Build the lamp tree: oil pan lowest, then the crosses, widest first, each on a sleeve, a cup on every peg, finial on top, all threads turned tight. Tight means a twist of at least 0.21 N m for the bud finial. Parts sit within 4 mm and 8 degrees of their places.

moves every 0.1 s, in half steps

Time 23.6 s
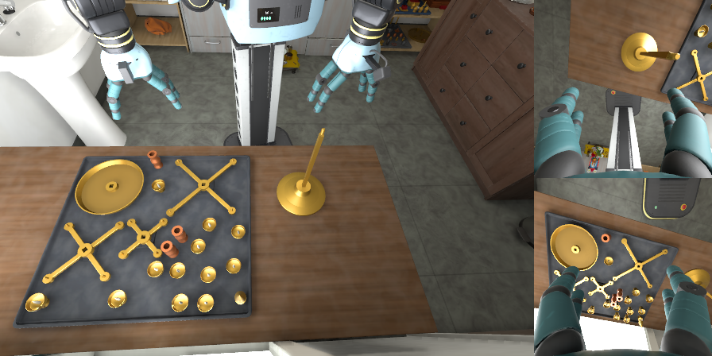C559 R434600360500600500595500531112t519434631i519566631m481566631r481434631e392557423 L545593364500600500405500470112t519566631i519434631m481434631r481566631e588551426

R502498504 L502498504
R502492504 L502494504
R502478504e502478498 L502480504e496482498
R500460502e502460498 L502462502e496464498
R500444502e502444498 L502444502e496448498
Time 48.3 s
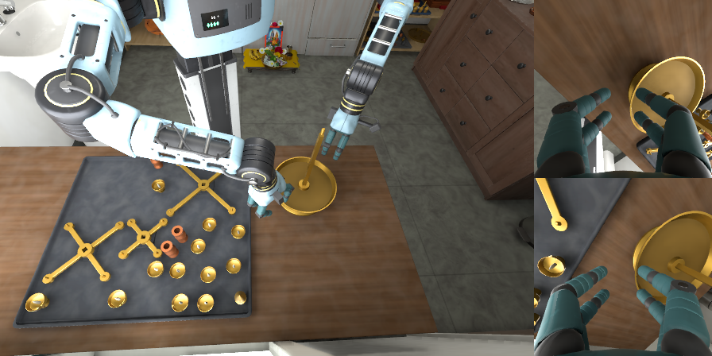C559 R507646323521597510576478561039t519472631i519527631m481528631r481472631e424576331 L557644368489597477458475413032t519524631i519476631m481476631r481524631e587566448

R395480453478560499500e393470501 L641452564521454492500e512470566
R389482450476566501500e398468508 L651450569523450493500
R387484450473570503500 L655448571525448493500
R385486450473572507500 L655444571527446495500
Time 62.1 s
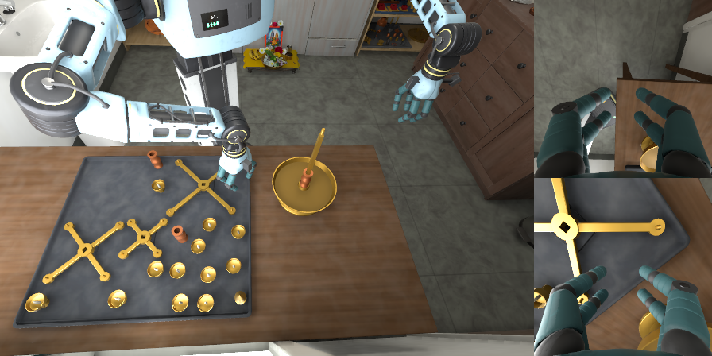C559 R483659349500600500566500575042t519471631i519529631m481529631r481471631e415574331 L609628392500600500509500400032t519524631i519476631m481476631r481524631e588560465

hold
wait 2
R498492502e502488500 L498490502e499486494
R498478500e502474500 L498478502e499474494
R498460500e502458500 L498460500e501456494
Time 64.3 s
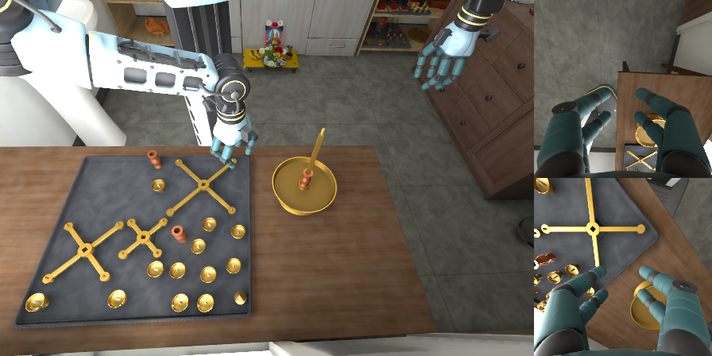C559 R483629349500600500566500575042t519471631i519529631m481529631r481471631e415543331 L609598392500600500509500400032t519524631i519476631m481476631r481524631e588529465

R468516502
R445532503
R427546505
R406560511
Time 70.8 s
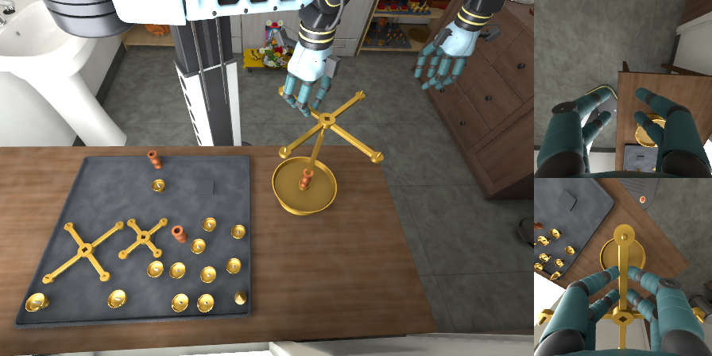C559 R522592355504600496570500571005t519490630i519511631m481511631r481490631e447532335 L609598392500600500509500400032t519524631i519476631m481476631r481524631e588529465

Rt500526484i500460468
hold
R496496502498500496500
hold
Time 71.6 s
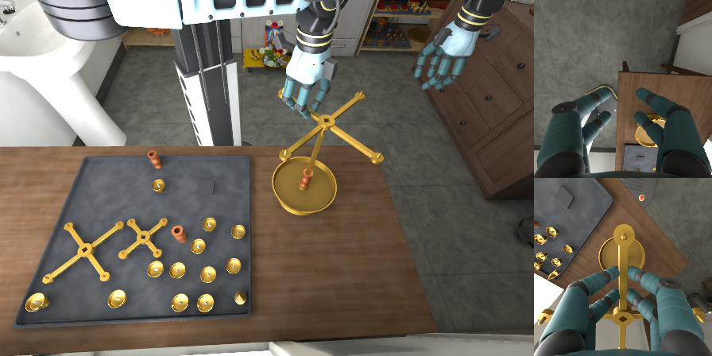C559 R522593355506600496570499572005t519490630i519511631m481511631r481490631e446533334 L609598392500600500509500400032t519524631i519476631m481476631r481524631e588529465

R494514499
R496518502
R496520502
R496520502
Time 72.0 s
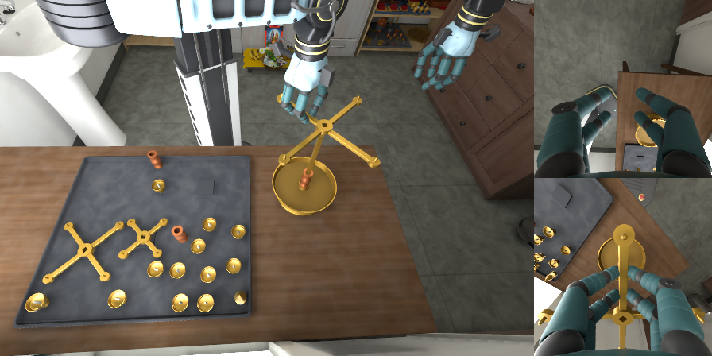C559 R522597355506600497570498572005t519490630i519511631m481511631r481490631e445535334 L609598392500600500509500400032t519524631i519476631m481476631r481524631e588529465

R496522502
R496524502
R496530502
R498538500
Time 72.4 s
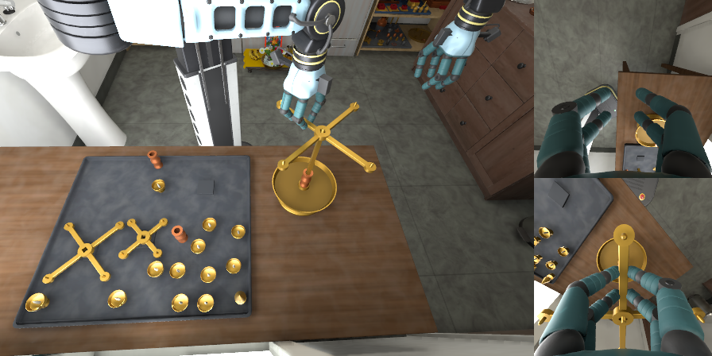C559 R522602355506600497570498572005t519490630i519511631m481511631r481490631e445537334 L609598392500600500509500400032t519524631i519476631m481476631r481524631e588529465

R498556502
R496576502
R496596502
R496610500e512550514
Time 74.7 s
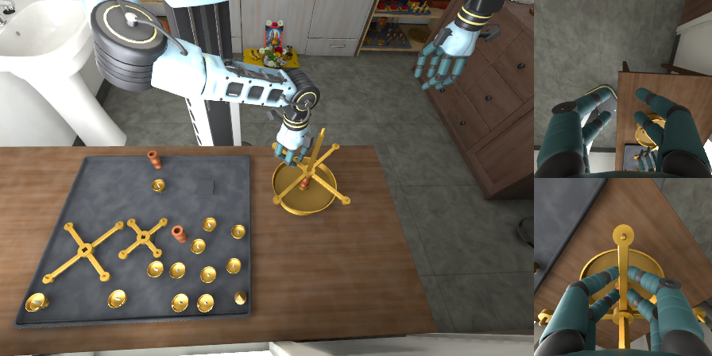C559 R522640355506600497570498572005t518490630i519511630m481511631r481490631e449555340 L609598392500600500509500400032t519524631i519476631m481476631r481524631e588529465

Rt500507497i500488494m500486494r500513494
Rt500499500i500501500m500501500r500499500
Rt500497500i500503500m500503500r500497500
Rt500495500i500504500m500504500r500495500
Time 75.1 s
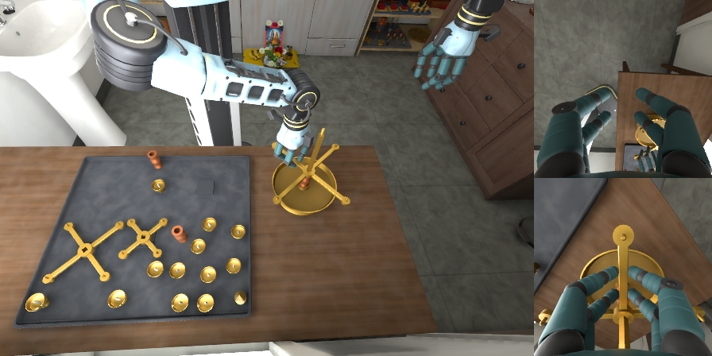C559 R522639355506600497570498572011t518487630i519514631m481514632r481487632e449555340 L609598392500600500509500400032t519524631i519476631m481476631r481524631e588529465

Rt500483500i500516500m500517499r500483499
R498498500t500485500m500515499r500485499
Rt500491500i500510500m500510499r500490499
Rr500497500
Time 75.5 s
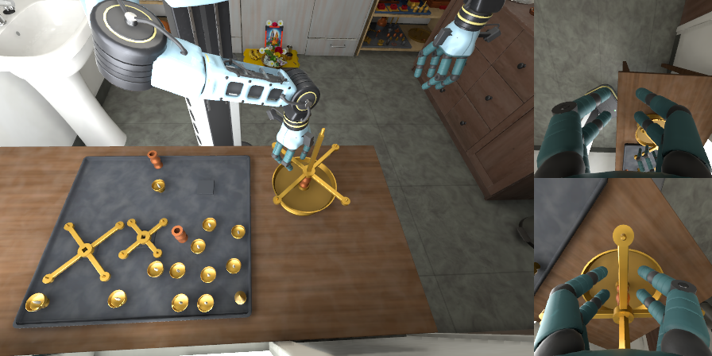C559 R522639355506600497570498572039t518472631i519528631m481528631r481472631e449555340 L609598392500600500509500400032t519524631i519476631m481476631r481524631e588529465

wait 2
R496494502
R496488502
R496474502
R496462500
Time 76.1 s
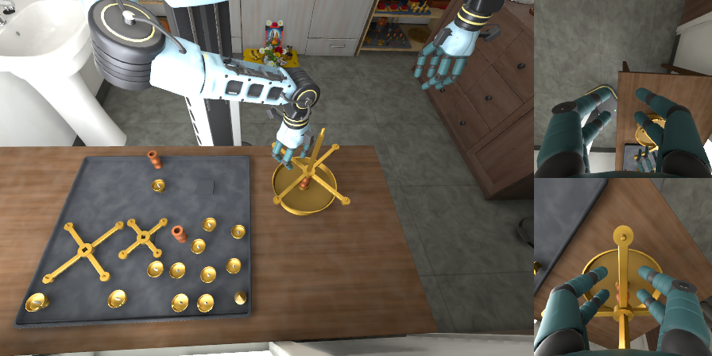C559 R522638355506600497570498572039t518472631i519528631m481528631r481472631e449554339 L609598392500600500509500400032t519524631i519476631m481476631r481524631e588529465

R487456492
R472456482
R444464465498500498500
R420470448497500496500
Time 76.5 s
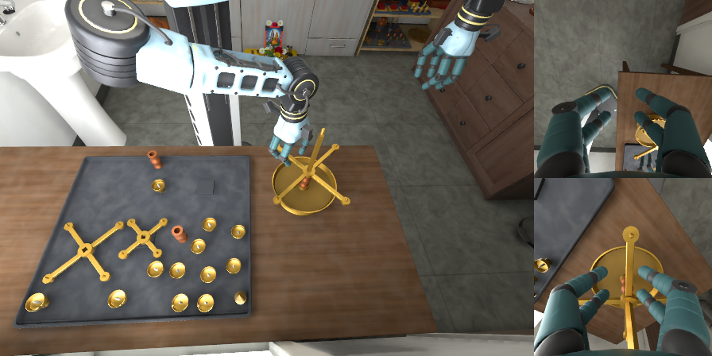C559 R519631352507600496570498572039t518472631i519528631m481528631r481472631e444551336 L609598392500600500509500400032t519524631i519476631m481476631r481524631e588529465

R392482430493498493500e388472464
R373492420489498491500e365468469
R361504417485498488500
R355512416484498486500
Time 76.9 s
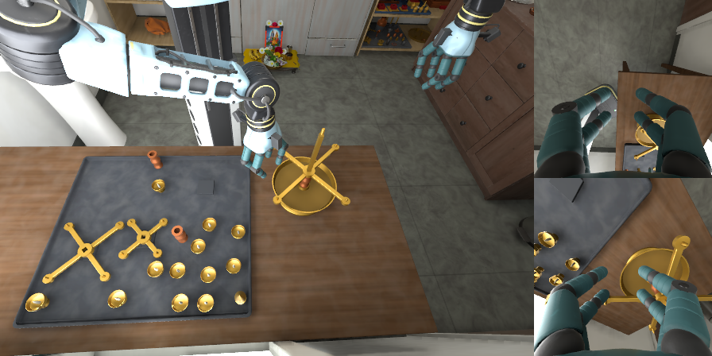C559 R500629340512599491569498573039t518472631i519528631m481528631r481472631e424546331 L609598392500600500509500400032t519524631i519476631m481476631r481524631e588529465

R355520420484498486500
R352530422484498486500
R352538424484498484500
R352544426484500484500
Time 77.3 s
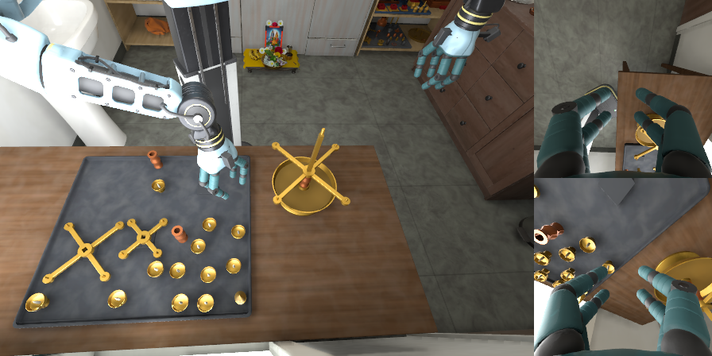C559 R478633326521596482568499574039t518472631i519528631m481528631r481472631e398545334 L609598392500600500509500400032t519524631i519476631m481476631r481524631e588529465

R351550430484500484500
R355552432484498486500
R366552439485498488500
R385552448487498490500
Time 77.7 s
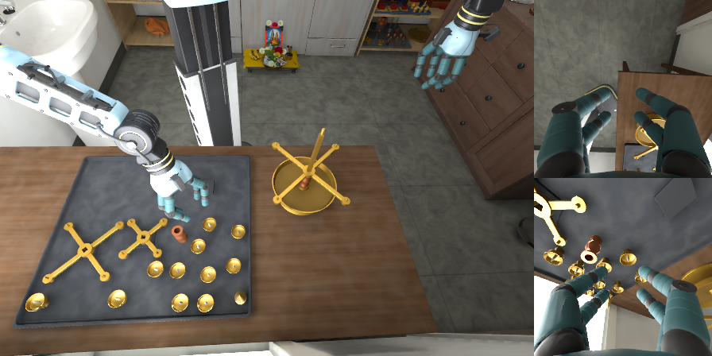C559 R456642315529592475567499574039t518472631i519528631m481528631r481472631e381544343 L608598392500600500509500400032t519524631i519476631m481476631r481524631e588529465

R414550461e478500517
R441544475e496500503
R467530486
hold
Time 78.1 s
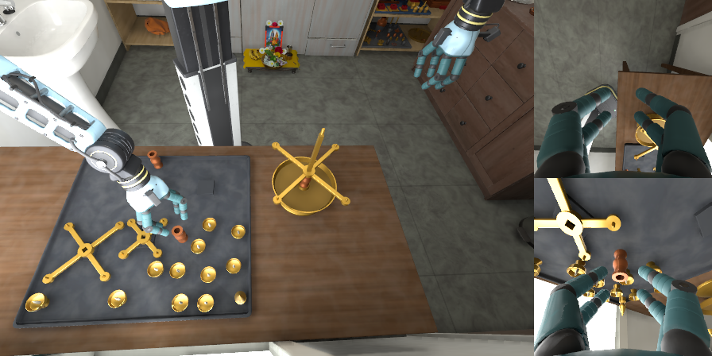C559 R444649309532591472567500575039t518472631i519528631m481528631r481472631e378544346 L608598392500600500509500400032t519524631i519476631m481476631r481524631e588529465

hold
hold
hold
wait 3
R502500502
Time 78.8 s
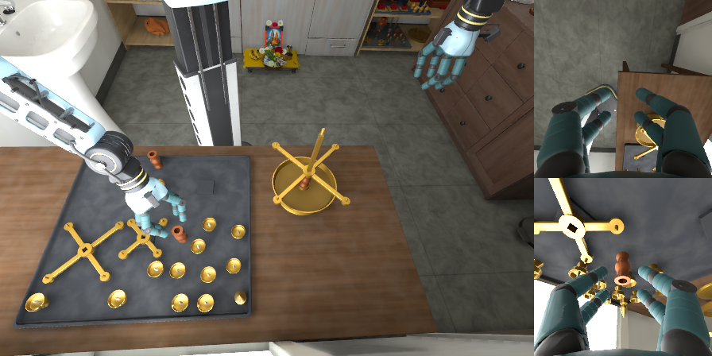C559 R444650309532591472567500574039t518472631i519528631m481528631r481472631e378544345 L608598392500600500509500400032t519524631i519476631m481476631r481524631e588529465

hold
hold
hold
R500514502
R498528502
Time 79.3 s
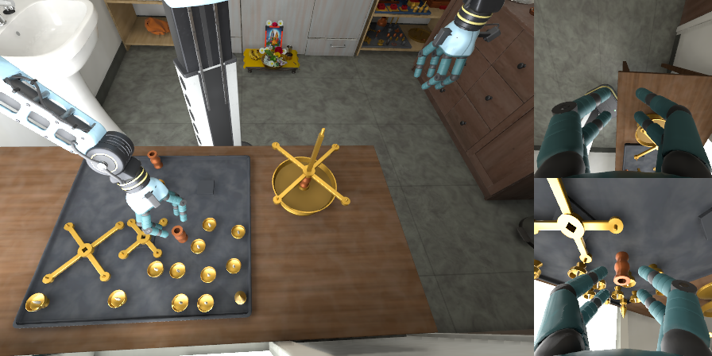C559 R444651309532591472567500574039t518472631i519528631m481528631r481472631e379544345 L608598392500600500509500400032t519524631i519476631m481476631r481524631e588529465

R498534502
R500532500
R500526500
R500520502
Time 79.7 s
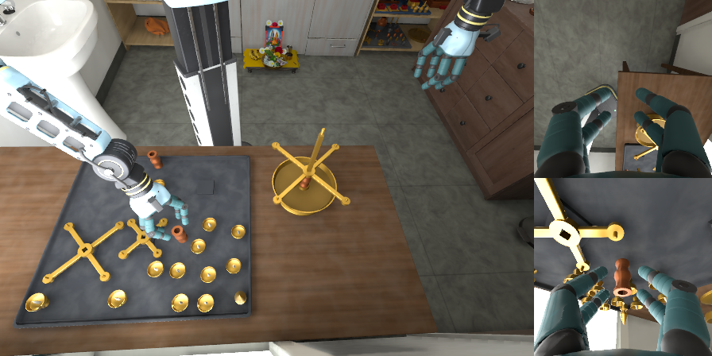C559 R444656309532591472567500574039t518472631i519528631m481528631r481472631e381547344 L608598392500600500509500400032t519524631i519476631m481476631r481524631e588529465

hold
hold
hold
hold
Rm500492500r500508500
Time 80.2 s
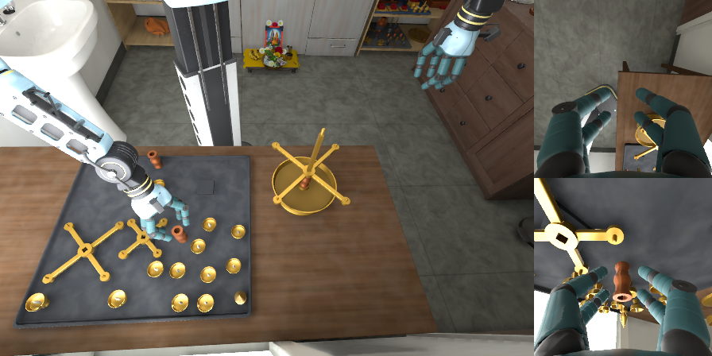C559 R444657309532591472567500574039t518472631i519528631m481528631r481472631e382548344 L608598392500600500509500400032t519524631i519476631m481476631r481524631e588529465

Rm500490500r500511500
Rm500489500r500511500
Rm500489499r500511499
Rm500489499r500511499
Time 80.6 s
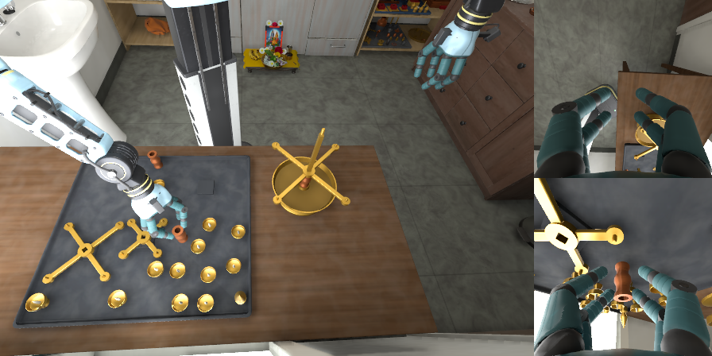C559 R444657309532591472567500574039t518472631i519528631m481519632r481481632e382548344 L608598392500600500509500400032t519524631i519476631m481476631r481524631e588529465

Rm500488499r500512498
Rm500488498r500512497
hold
Rr500513497
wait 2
R500496502
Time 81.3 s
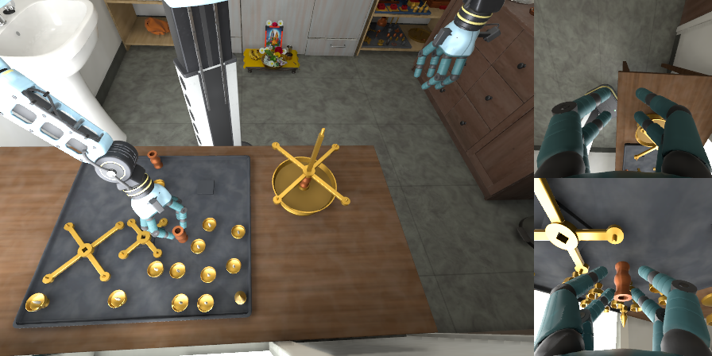C559 R444657309532590472567500574039t518472631i519528631m481518633r481481633e382548344 L608598392500600500509500400032t519524631i519476631m481476631r481524631e588529465

R500490502
R500476502
R502462502
R513446506
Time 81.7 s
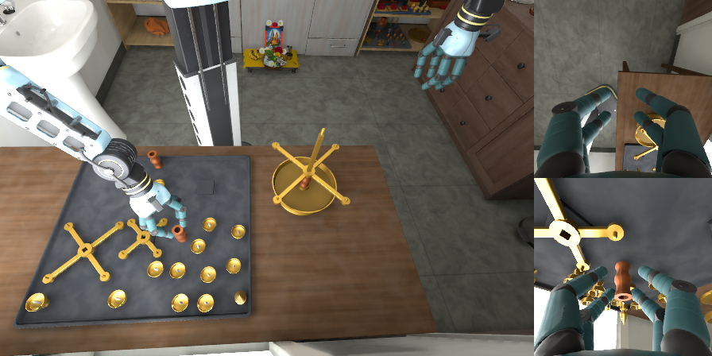C559 R444654309532591472567500574039t518472631i519528631m481519634r481482634e380546344 L609598391500600500509500400032t519524631i519476631m481476631r481524631e588529465

R531436512
R560422517
R586410525
R609400533
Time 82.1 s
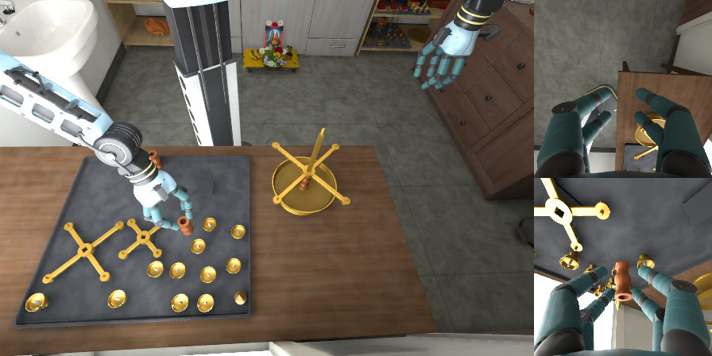C559 R452643311531591472567500574039t518472631i519528631m481519634r481482634e379543345 L608598392500600500509500400032t519524631i519476631m481476631r481524631e588529465

R624394539
R632390542
R634388544e576482453
R631386546
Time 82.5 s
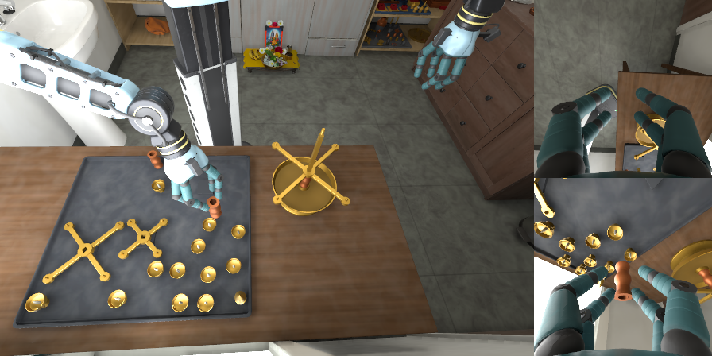C559 R472626317531591472567500574039t518472631i519528631m481519634r481482634e387541339 L608598392500600500509500400032t519524631i519476631m481476631r481524631e588529465

R629384550
R624382555
R624382561
R623386569
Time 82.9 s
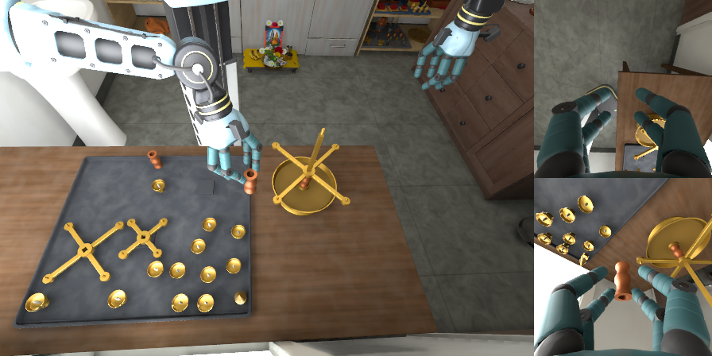C559 R493607325531591472567500574039t518472631i519528631m481519634r481482634e402537332 L609598392500600500509500400032t519524631i519476631m481476631r481524631e588529465

R622388573e630460477
R622394577e636456488 Le498496496
R621400579e639452501
R612412574 Le500504496
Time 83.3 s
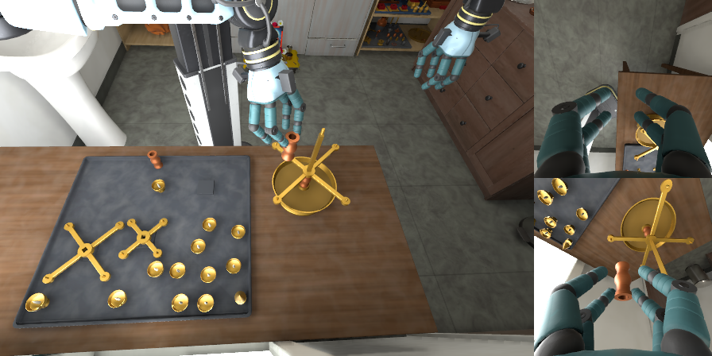C559 R513590337531591472567500574039t518472631i519528631m481519634r481482634e423531330 L609598392500600500509500400032t519524631i519476631m481476631r481524631e588528465

R600426569
R578450556
R557470543500500498500
R531486526
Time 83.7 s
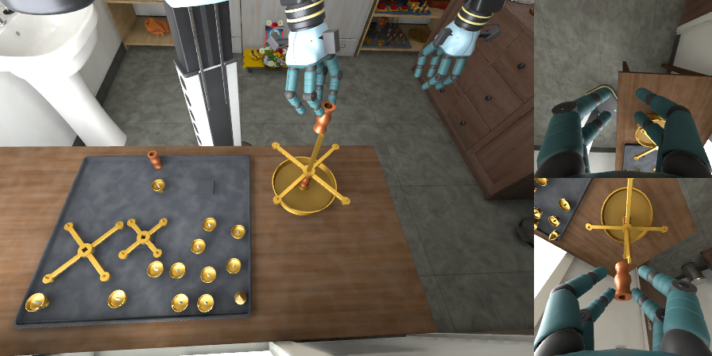C559 R526582346531591472567501574039t518472631i519528631m481519634r481482634e439526332 L609598392500600500509500400032t519524631i519476631m481476631r481524631e588529465

R515492512
hold
hold
hold
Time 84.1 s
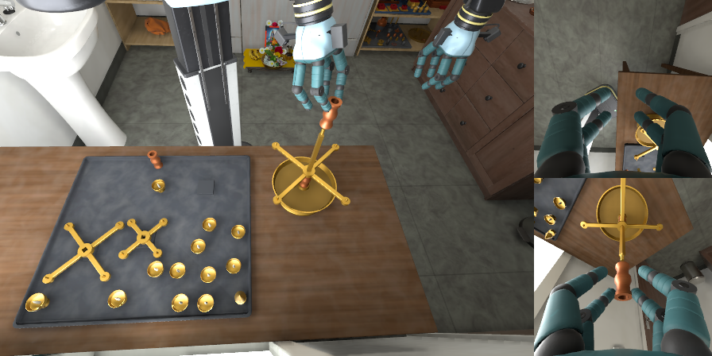C559 R530580348531591472567500574039t518472631i519528631m481519634r481482634e442526333 L609598392500600500509500400032t519524631i519476631m481476631r481524631e588529465

hold
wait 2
R492498499
hold
hold
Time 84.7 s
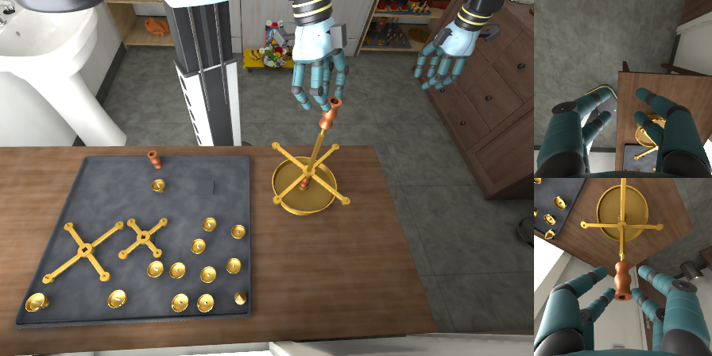C559 R529580348531591472567500574039t518472631i519528631m481519634r481482634e441526333 L609598392500600500509500400032t519524631i519476631m481476631r481524631e588529465

hold
hold
R496504502500500498500
R494510503500500496500
R494514503
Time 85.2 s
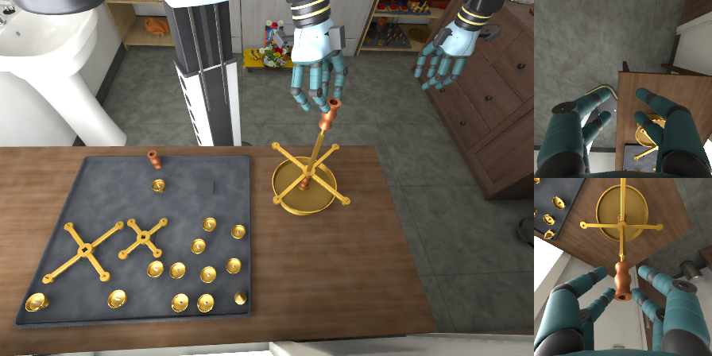C559 R529581348532590472567499574039t518472631i519528631m481519634r481482634e441526333 L609598392500600500509500400032t519524631i519476631m481476631r481524631e588529465

R494516503500500496500
R496516502
R496518500
R496522500
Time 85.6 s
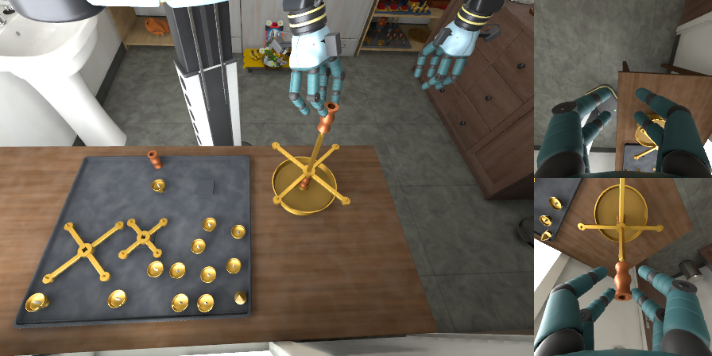C559 R529584348533590472567498574039t518472631i519528631m481519634r481482634e440528332 L609598392500600500509500400032t519524631i519476631m481476631r481524631e588529465

R496524500
R498526502
R498528502
R498536502
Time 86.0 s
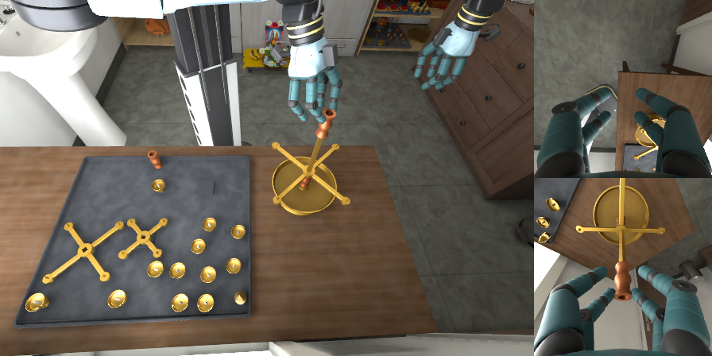C559 R529589348533590472567498574039t518472631i519528631m481519634r481482634e441530332 L609598392500600500509500400032t519524631i519476631m481476631r481524631e588529465

R496546502
R496564502
R496582502
R496596502
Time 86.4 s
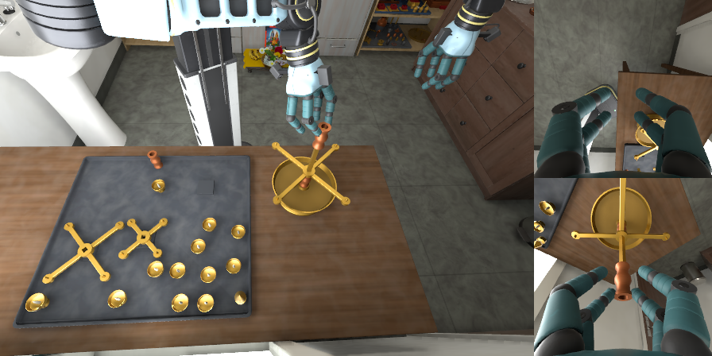C559 R529600348533590472567498574039t518472631i519528631m481519634r481482634e441535333 L609598392500600500509500400032t519524631i519476631m481476631r481524631e588529465

R496606502
R496606502e513548510
R496598502
R496584502
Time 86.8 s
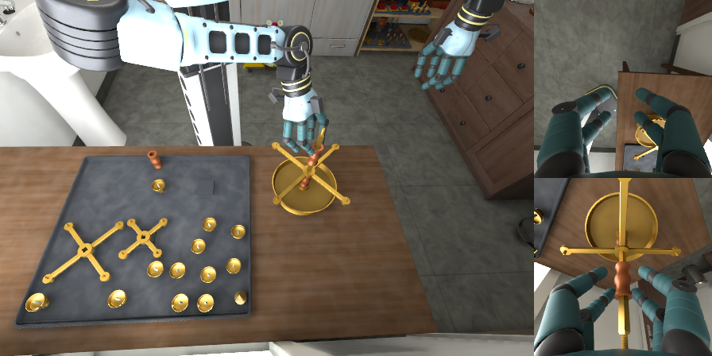C559 R529616348533590472567498574039t518472631i519528631m481519634r481482634e443543334 L609598392500600500509500400032t519524631i519476631m481476631r481524631e588529465

R496566502
R496546502
R496530502
hold
